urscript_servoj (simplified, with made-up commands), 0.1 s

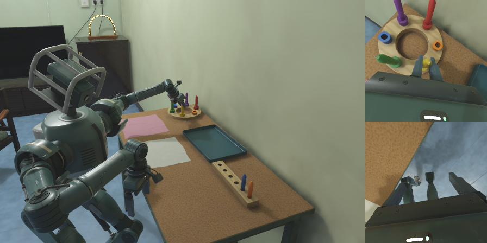R joints 104 44 -87 115 -75 97 -108, 388 -153 928, 0 0 -100, 0 -100 0, 110. L joints 116 117 -96 85 57 -73 31, 230 803 899, 27 56 -79, 90 -44 0, 17. Torso joints 263. Base. Camera 770 -849 1613, -28 86 -43, 95 32 1
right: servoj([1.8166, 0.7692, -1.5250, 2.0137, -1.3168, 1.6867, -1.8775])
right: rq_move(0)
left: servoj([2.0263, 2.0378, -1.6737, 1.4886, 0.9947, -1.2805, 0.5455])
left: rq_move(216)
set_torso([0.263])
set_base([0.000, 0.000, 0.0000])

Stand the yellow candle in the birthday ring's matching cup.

left: servoj([2.0407, 2.0484, -1.7034, 1.4929, 0.9879, -1.2607, 0.5502])
left: rq_move(229)
set_base([0.000, 0.000, -0.0002])
